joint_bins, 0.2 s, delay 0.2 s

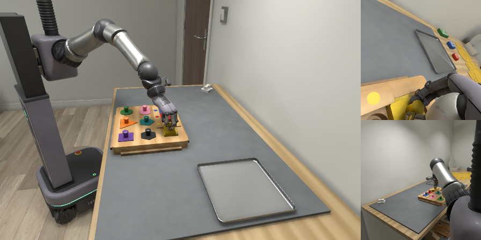R joints 147 51 -75 62 24 -26 2, 184 -770 858, 3 -1 -100, -4 -100 1, 10, tips 13 27 104, 20 50 105, 5 50 105, -9 35 50. Torso joints 641. Base. Camera -240 -1283 1250, 60 64 -48, 74 -67 3

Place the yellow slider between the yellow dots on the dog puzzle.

128 119 130 141 129 134 129 0 128 128 128 128 128 128 128 128 128 128 128 128 128 128 128 128
